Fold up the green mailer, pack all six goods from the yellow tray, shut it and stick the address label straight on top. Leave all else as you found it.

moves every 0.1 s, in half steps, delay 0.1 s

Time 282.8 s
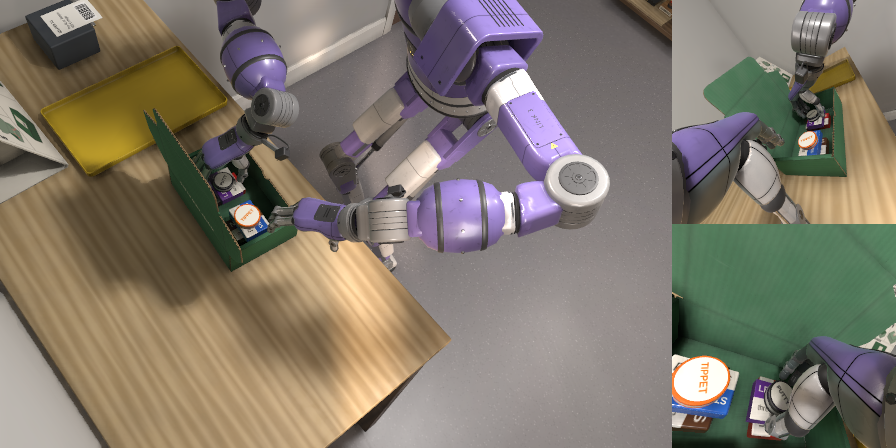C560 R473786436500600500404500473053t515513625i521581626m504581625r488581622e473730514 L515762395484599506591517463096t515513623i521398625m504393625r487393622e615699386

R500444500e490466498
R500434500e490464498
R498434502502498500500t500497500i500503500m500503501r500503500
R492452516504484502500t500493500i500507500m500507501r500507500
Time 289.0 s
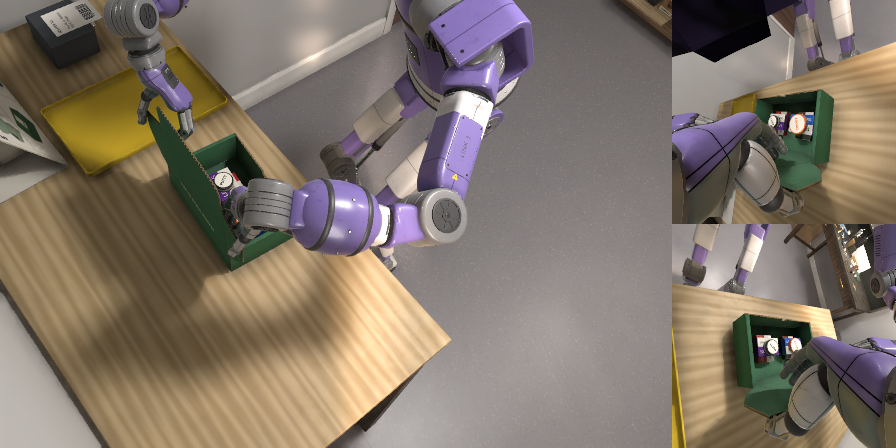C560 R442754444466590471593526473051t515515625i521581626m504580625r488581622e464706528 L483755387462590477495474404056t515488625i521418625m504416625r488416622e565725385

R504494508492518494500t501511498i499494499m500499499r500498500 L510496500508482506500t500495500i500505500m500505500r500505500
R504494510492520494500t503525493i499488497m500497498r500496499 L510496502510482506500t500505500i500505500m500506500r500498500
R510494510490524492500t504536488i499481495m501491497r500494499 L512494506512476508500i500505500m500505500
R516494510486530490500t503528490r500494499 L514492510512470510500i500507500m500507500
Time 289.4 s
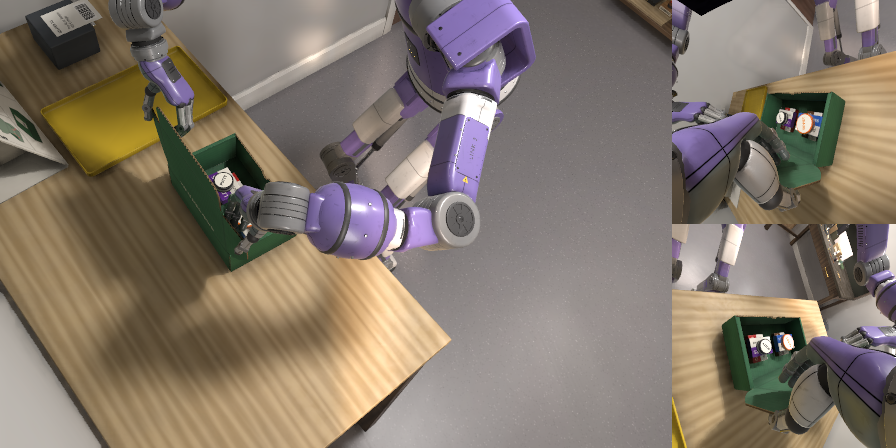C560 R443753446466590471589520459033t515525623i521572625m504576624r488577622e462707534 L485753387461590478509480402040t514483625i521428625m504427625r488423622e571726384

R518494506486528492500t503524490i500486496m500488498r500495499e498502546 L514494514512472508500m500507500
R518494504490522494500t502516494i500489498m500489499r500494499 L510496516510478508500i500505500
R516494502490520494500t502516493i500488497m500488498 L506498514510480506500i500505500m500505500
R514496502492520492500t502518492i499486496m500488497r500496500 L506496512510480506500i500505500m500505500
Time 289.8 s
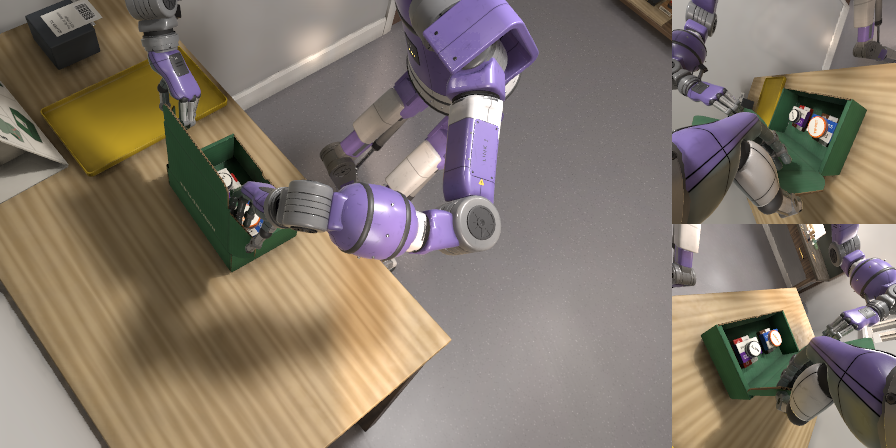C560 R447752447466589470580511441003t517545618i521559622m504567624r488573621e462708544 L488752390460589478530489405039t513489625i521435625m504436625r488420622e580727383

R514496500492520492500t502520490i499485495m500488497r500497500 L504496514508480506500i500505500m500505500
R516498496492520494500r500497500 L502498518508480506500t502494500i500502500m500501500
R518498496492518496500t503522489i500484494m501489497r500496499 L500498518508482506500t503478497i500508497m500503498r499503499
R518498494490518494500t503523488i500483493r500496499 L500498518508480506500t504464492i499515493m500506496r499505499
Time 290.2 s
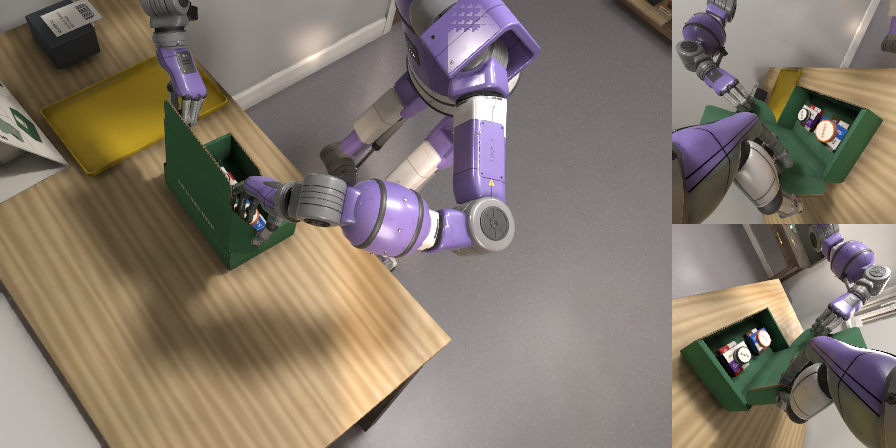C560 R450751447466589470570503429000t517545619i520557623m504562624r488569621e462709549 L489751393460589477544497410034t513490625i521441625m504441625r488420622e586727383

R522498488488524492500i500481492 L496498524510476508500t505460488i499518492m501509496r500506499
R524498482488530492500t501523487i499480491m500492497r500497500 L492500530512472510500t504473490i499511494m501508496r500505499
R520496482488528492500e500494506 L490498524514472510500t503479492i499512496m501516494r500505500
R512498484488524492500e500496504 L490498514512474510500t502483494m500511497
